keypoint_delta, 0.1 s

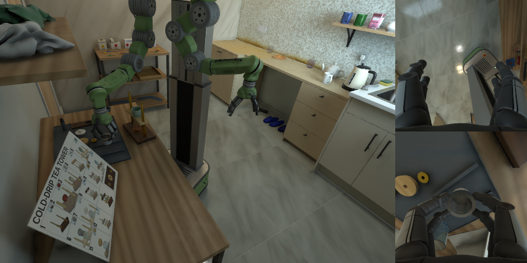R -441 700 919, 0 100 -1, 100 0 -8, 41, tips 19 -28 146, 18 29 146, -18 28 146, -18 -28 146. L 280 555 1008, 0 100 0, -99 0 -16, 126, tips 18 74 147, 18 -74 147, -18 -74 147, -18 74 147. Base. Camera 791, 4 57 82, 100 -7 0

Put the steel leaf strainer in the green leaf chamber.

R512454517515499499486499502t500511497i500485496m500486496r500514496 L500500500500500500500500500 B500500500
